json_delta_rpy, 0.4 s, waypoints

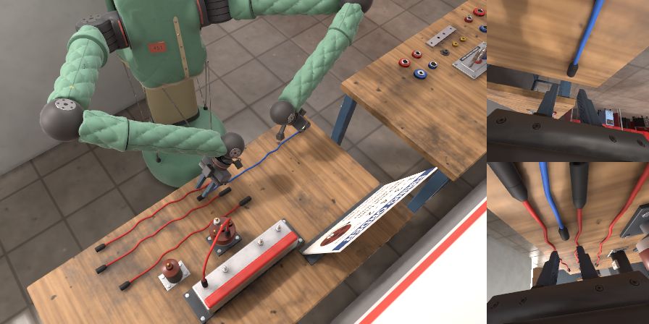R 738 -76 62, 17 -62 -76, 97 26 0, 32. L 610 396 61, -17 61 -77, -96 -27 0, 35. Base. Camera 1352 -178 1242, -48 20 -85, 39 92 0

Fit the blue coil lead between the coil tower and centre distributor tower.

{"right": {"position": {"x": 0.3, "y": -4.5, "z": 0.0}, "rotation": {"roll": 0.6, "pitch": -0.1, "yaw": -0.1}}, "left": {"position": {"x": 1.1, "y": -2.6, "z": 0.0}, "rotation": {"roll": -0.3, "pitch": 0.0, "yaw": 0.1}}, "base": {"forward": -0.2, "left": 0.6, "turn_left": 0.0}}
